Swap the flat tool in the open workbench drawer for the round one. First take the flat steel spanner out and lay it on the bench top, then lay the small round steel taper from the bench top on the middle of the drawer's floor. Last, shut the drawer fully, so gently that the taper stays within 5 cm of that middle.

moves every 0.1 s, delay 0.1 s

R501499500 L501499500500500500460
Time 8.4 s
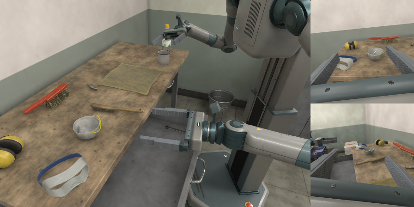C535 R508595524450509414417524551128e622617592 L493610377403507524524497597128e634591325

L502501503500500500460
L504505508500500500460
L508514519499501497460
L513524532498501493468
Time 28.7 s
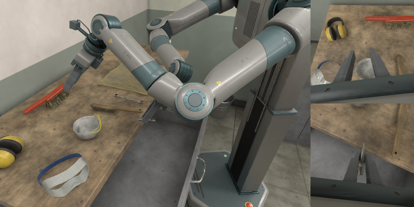C535 R490644416450587502503500600017e506574497 L421596413438578507512500599039e527582368

R504555482500485500500
R499562487500484500500
R494567492500483500500e513525502
R490570497499483500500e513526505
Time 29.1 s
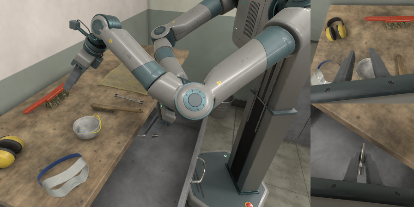C535 R491665410451587493484499599017e511582495 L421596413438578507512500599039e527582368

R488569501499484500500e514526505
R486562504499488500500e515525503
R487553506
R489540506
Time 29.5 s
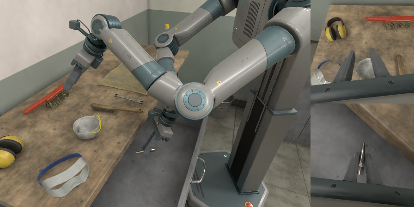C535 R487683409452587486471500596017e516589496 L421596413438578507512500599039e527582368

R492528505
R495517503
R497510503
R499506502
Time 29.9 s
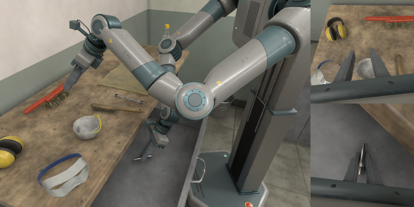C535 R484693410453587485470500595017e519593495 L421596413438578507512500599039e527582368

R500502502500500500523
hold
R501499501
hold
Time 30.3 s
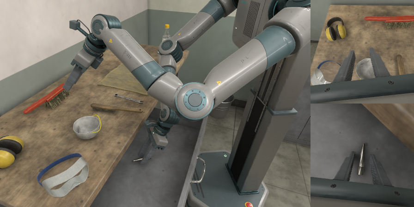C535 R484694411453587485470500595040e519594495 L421596413438578507512500599039e527582368

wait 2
R503492502 L507499498
R506484502 L515499494
R511468504500498501500 L531499487500501500500e517511481
R516453506500496502500 L545498481500501499500e525514472
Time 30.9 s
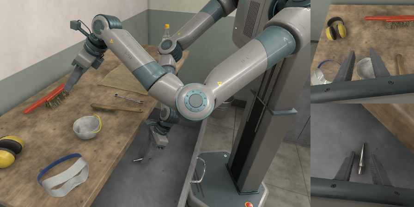C535 R485691411453587485469500595040e517592497 L425596411438578507512500599039e529583366

R521440507499493503500 L557499474500502498500e532514464
R523432507498491504540e471466524 L564499471500502497500e536511459
R523429508498489504540e471462524 L568499469500503496500
R521427509498488505540e473460523 L569499468499503496500e543495447
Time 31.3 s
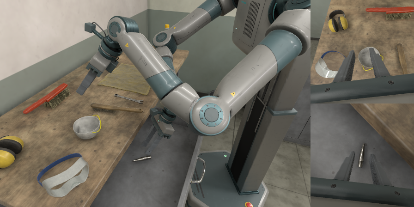C535 R491674413451585480462500593066e508583504 L440596404440579508514500599039e541587353

R518426511498488505540e474458523 L570499468499503495500e546489445
R514427512498488505537e476457524 L571500468499503495500e548487447
R507431514498489504500e478457525 L571500468499503495500e550489452
R499438515498490504500e480459527 L571500468499504495500e554489455
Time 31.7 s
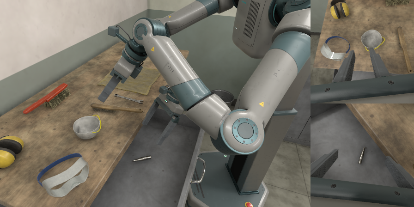C535 R496651416450582471451500587128e500569512 L462596393443582510517500599039e556585337

R488450516498491504500e483463530 L570499468499504495500e557486456
R480462516498492503500e487468530 L570500468499504495500e561482457
R477475514 L570500468499503495500e565478458
R478485511499497501500 L570502468499503495500
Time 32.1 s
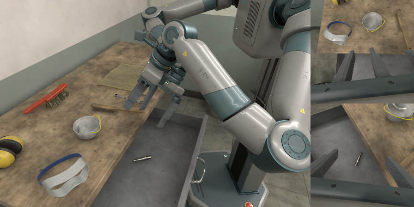C535 R491635421450579464442500581128e496559521 L486597382448585511521500598039e575580323

R485493507 L569505469499503496500
L566508470499503496500
L558512474499503496500
L548514479e561434475
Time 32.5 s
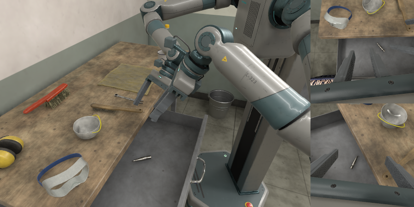C535 R488634422450579463441500581128e495557524 L505599373451586512523500597039e601566310

R500499502 L541515483499502497500e550418479
L536517486499502497500e537399483
L533521487e525393490
L533524488500502497500
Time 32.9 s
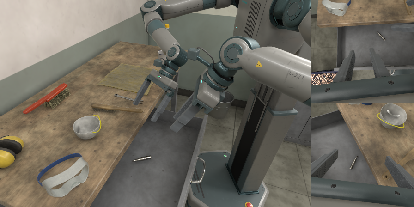C535 R487633422450578463441500581128e495557524 L518604367454588512525501597039e615537304

L534531487500503497500
L535539486500503497500
L534550486499503497500
R501499501 L532559487499503496500
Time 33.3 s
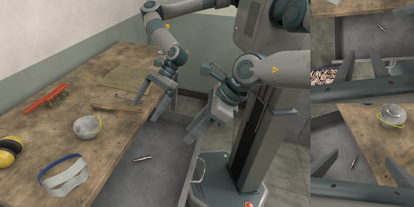C535 R487634422450578463441500581128e495557524 L528614362457589512528500596039e616518305

L528566490499503496500
L523570493499503496500
L518572496499503496500
L515573497498503496500
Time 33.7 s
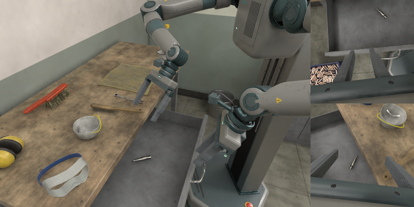C535 R487634422450579463441500581128e495557524 L536638359461591513532499595039e617529304

L514572497498503497500
L513569497
L511559498499501498500
L508544499
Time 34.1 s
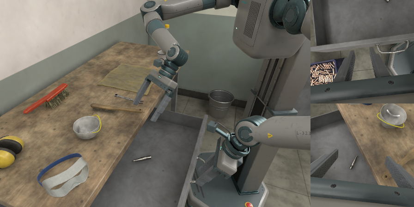C535 R487634422450579463441500581128e495557525 L540658358464592513534500594039e619549306

L505528500
hold
L502505501
hold
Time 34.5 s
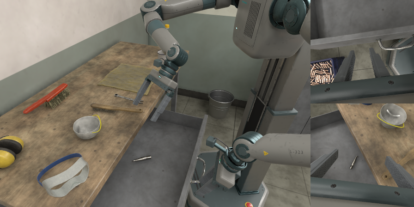C535 R487634422450578463441500581128e495557525 L541668357465593513534500594039e620555307

hold
hold
L501505501
L502514501
L502531501
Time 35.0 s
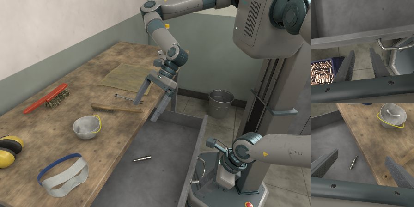C535 R487634422450578463441500581128e495557525 L541669357465593513534500594039e620557307

L500545501
L496553503
L492551505
L487537507
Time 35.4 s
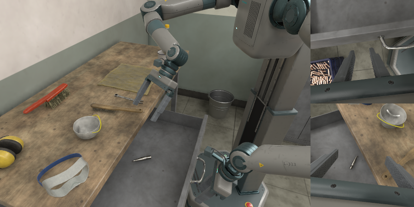C535 R487634422450579463441500581128e495557524 L540685358465593513534499594039e620570312

L485522507
L486509506
L490502505
L493500505
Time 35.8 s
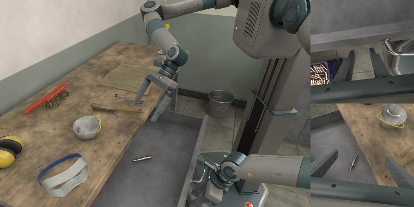C535 R487634422450579463441500581128e495557524 L536690359465593513534499594039e618578315

L494499503
L494499503
L494499503
L493499504
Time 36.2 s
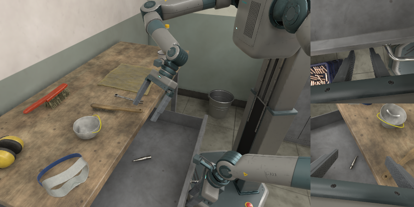C535 R487634422450578463441500581128e495557524 L534691360465593513534500594039e617579315

L490499505
L488499506
L487499506500500501500
L485499507
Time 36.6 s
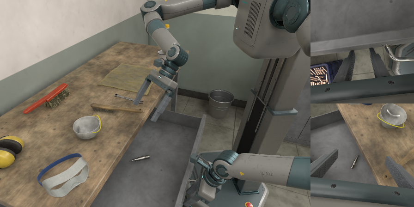C535 R487634422450578463441500581128e495557524 L531691361465593513534500594039e615581316

L484499507500500502500
L482499508501500503500
L480499508501500503500
L478499509501500504500
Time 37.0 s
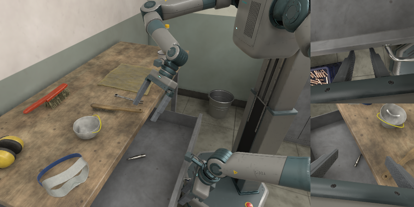C535 R487634422450578463441500581128e495557524 L525691363463592514534500594039e613584318

L476499510501500504500
L475499511502500505500e486509506
L473499511502500506500e484509506
L471499512502500506500e481507506
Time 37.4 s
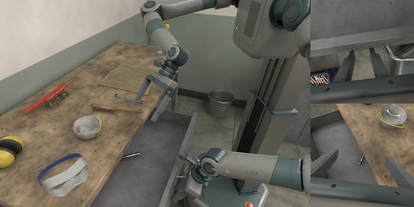C535 R487633422450578463441500581128e495557524 L517691366459590515535500594039e609587320

L469499513502500506500e479508506
L467498514502500506500e479509508
L465498514503500507500e477509508
L463498515503500507500e476509509
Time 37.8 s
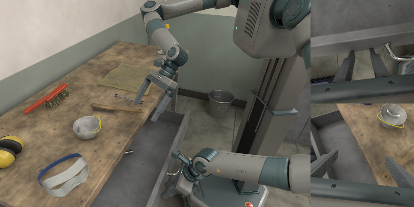C535 R487634422450578463441500581128e495557524 L508691369454587517535500594039e603590322

L461498515503500508500e476512511
L460498516503500508500e475513513
L458498517502500508500e473511513
L458498517502500508500e472511514
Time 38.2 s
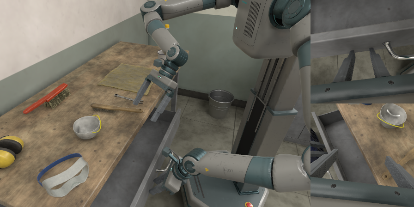C535 R487634422450579463441500581128e495557524 L494691374446582520535500594039e595594325

L458498517502500508500e471510515
R501499501 L460498516503500507500e472509514
L462499515503500507500e473509515
L465499514502500507500
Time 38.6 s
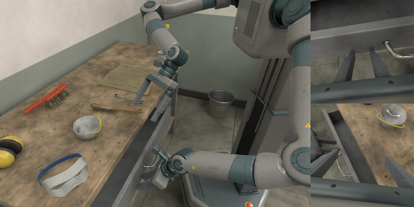C535 R487634422450578463441500581128e495557524 L483691379441577522535500594039e587597330

L467499514502500506500
L469499513501500505500e476507515
L471499512501500503500e473502513
L474499511e473500512
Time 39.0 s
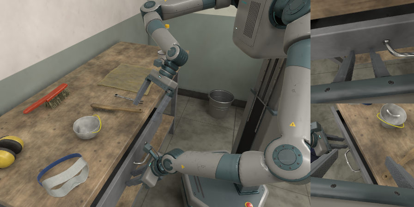C535 R487633422450578463441500581128e495557524 L472691383436573524535500594039e580599334

L476499510e474499512
L478499509e477500512
L480499509e479500511
L482499508500500501500e481500511
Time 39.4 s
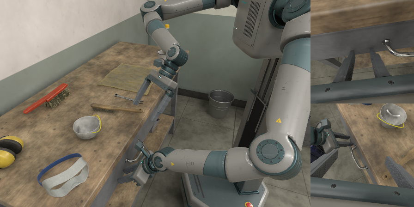C535 R487633422450578463441500581128e495557524 L464691385435572524535500594039e573599338

L484499507e483500510
L487499506e485500509
L489499506e486500508
L491499505e486498507
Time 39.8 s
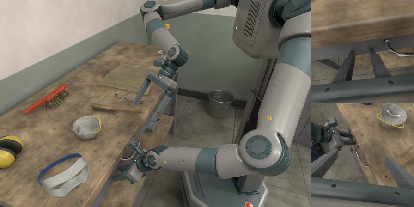C535 R487634422450578463441500581128e495557524 L458691388435572524535500594039e569599340

L492499505e486497506
L492499504e486495505
L493499504e486495504
L494499504
